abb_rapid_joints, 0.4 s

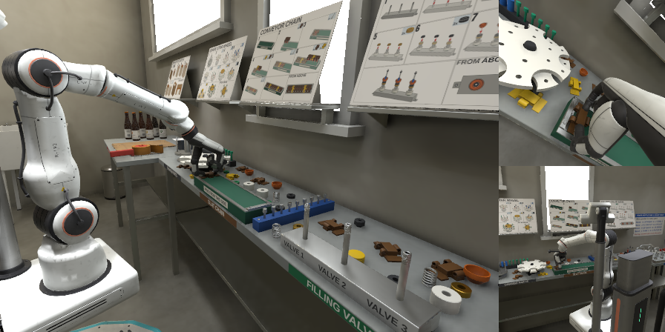R joints -9 -8 119 -37 44 30, 577 39 42, 0 -1 -100, 96 -28 1, 22, tips 24 37 154, 24 95 156, 9 64 89, -14 61 80, -31 59 72. Torso joints 267. Base. Camera -106 -788 364, 72 64 -25, 67 -75 1
MoveAbsJ [-8.7,-8.1,119.0,-37.2,43.6,29.8], vmax, fine, tool0;
g_MoveTo 21.5;
Set_thumb [23.8,36.9,154.4];
Set_index [24.0,95.3,155.8];
Set_middle [9.0,64.1,88.9];
Set_ring [-14.1,60.9,79.5];
Set_little [-31.1,59.2,72.2];
Set_torso [266.9];
Set_base [0.0,0.0,0.0];

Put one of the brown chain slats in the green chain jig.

MoveAbsJ [-8.7,-8.1,118.3,-36.8,44.6,28.7], vmax, fine, tool0;
g_MoveTo 28.5;
Set_thumb [23.7,32.7,154.3];
Set_index [23.0,100.7,155.6];
Set_middle [9.1,63.3,89.5];
Set_ring [-14.3,61.3,79.2];
Set_little [-30.5,58.9,72.4];
